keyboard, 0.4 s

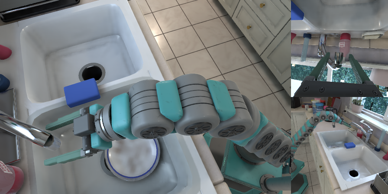R -206 420 91, -89 43 -15, 17 0 -99, 63. Camera 1496, -2 90 43, 100 2 0

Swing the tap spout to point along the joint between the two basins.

> a8 f4 s1 x41
